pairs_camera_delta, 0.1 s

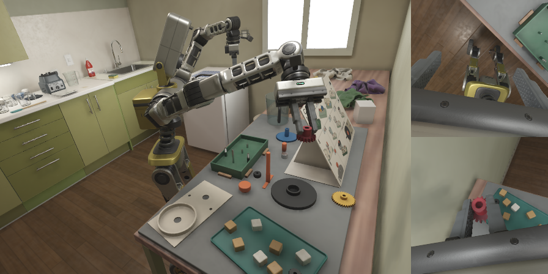R 236 -21 548, 4 93 -37, -99 8 10, 20. L 154 -360 1223, 12 88 47, -10 48 -87, 110. Base. Camera 1589, -12 -88 -47

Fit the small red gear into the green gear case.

R: position x=-1 y=+0 z=+4 rotation rx=+0.3 ry=-0.5 rz=-0.2 grip=-20 | L: position x=+0 y=+0 z=+0
